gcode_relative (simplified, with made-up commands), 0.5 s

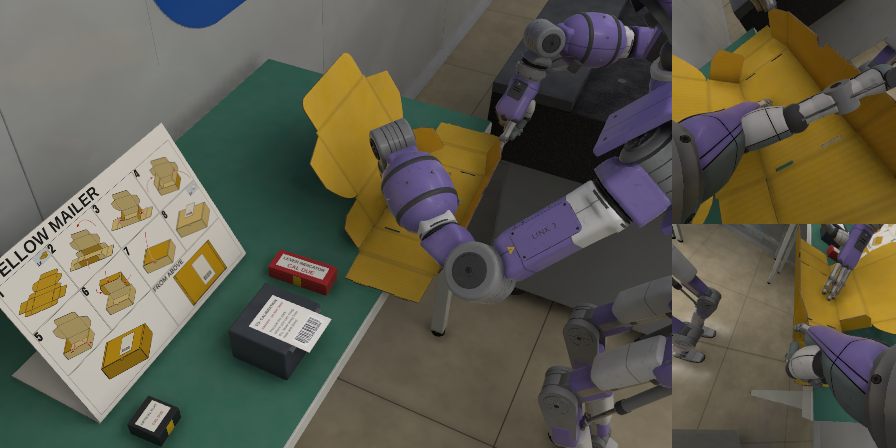R 370 -248 829, -8 -25 -96, 31 91 -27, 0, tips 26 84 87, 28 144 96, 5 40 64, -10 38 58. L 484 130 820, -5 32 -95, -10 94 32, 96, tips 122 -1 31, 27 -147 93, 4 -159 94, -18 -144 98. Base. Camera 89 1122 1821, 35 -63 -69, -88 -48 -1

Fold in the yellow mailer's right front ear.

T1 G91 G1 X51.4 Y53.3 Z12.0 A-0.4 B0.3 C6.0 S0.0
T1 M100 (index) -3.4 0.0 0.3
T2 M100 (index) 0.7 2.6 3.2
T2 M100 (middle) 1.0 0.0 0.1
T2 M100 (ring) 1.2 -4.5 -3.4
